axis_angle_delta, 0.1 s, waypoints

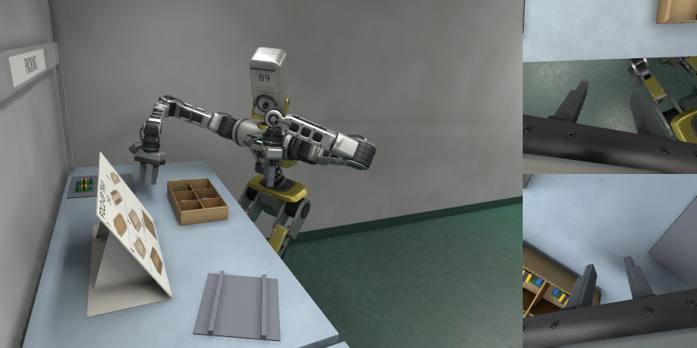R 453 -278 78, 15 3 -99, 33 -94 2, 40. L 340 220 212, 0 0 -100, -71 -70 0, 60. Base. Camera 1182 757 615, -77 -52 -36, -59 80 9

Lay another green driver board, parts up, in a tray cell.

right position: 6.2 -9.4 -0.1; rotation: 0.00 -0.07 -1.00 20.4
left position: 0.0 0.0 0.0
base: 0.0 0.0 0.0
